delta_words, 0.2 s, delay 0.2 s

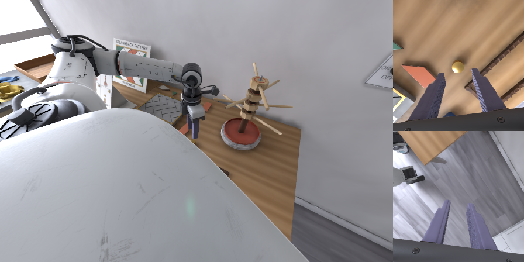R 460 194 -23, 0 100 0, 96 0 27, 32. L -17 460 403, -1 100 -1, 38 0 -93, 51. Base. Head 53 49. Camera 557, 0 75 66, 100 0 0

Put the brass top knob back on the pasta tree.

R right 0 L left 1 down 30 near 1 tipaway 1 cw 1 tipright 1 B500500500
